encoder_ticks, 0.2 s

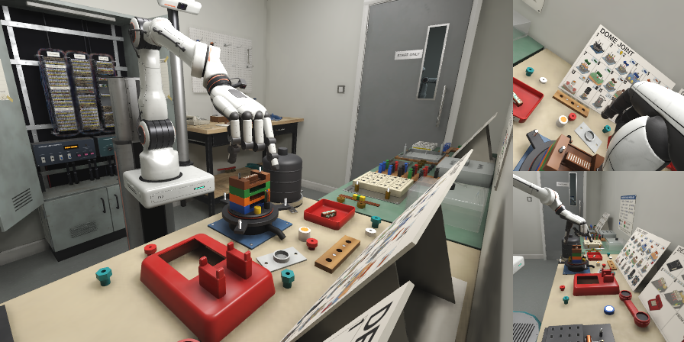R joints -2 -7 119 -3 29 -14, 607 48 194, 10 1 -100, 99 8 10, 98, tips 21 -15 175, 21 145 177, 9 62 106, -14 57 94, -30 56 85. Torso joints 465. Base. Camera 1123 -361 361, -74 61 -29, 63 77 1
2027,1969,3406,2019,2377,1893,98,21,-15,175,21,145,177,9,62,106,-14,57,94,-30,56,85,465,0,0,2048

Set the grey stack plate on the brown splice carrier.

2028,1980,3393,2010,2380,1904,82,21,-3,176,21,133,178,9,61,106,-14,57,94,-30,56,85,465,0,0,2048
